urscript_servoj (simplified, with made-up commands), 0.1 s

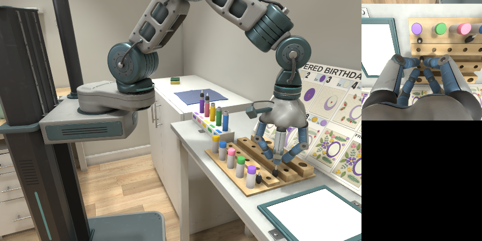R joints 35 -6 34 97 0 48 -88, 561 -298 77, 1 0 -100, 52 86 0, 20, tips 0 -19 157, 19 0 157, 0 19 157, -20 0 157. Torso joints 593. Base. Camera 255 -813 406, 9 92 -38, 99 -11 -3
servoj([0.6156, -0.1077, 0.6004, 1.6911, -0.0064, 0.8457, -1.5297])
rq_move(224)
set_thumb([0.000, -0.019, 0.157])
set_index([0.019, 0.000, 0.157])
set_middle([0.000, 0.019, 0.157])
set_ring([-0.020, 0.000, 0.157])
set_torso([0.593])
set_base([0.000, 0.000, 0.0000])

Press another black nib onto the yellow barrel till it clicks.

servoj([0.6154, -0.1075, 0.6366, 1.6974, -0.0061, 0.8034, -1.5301])
rq_move(238)
set_thumb([0.000, -0.015, 0.157])
set_index([0.014, 0.000, 0.157])
set_middle([0.000, 0.014, 0.157])
set_ring([-0.016, 0.000, 0.157])
set_base([0.000, 0.000, 0.0002])
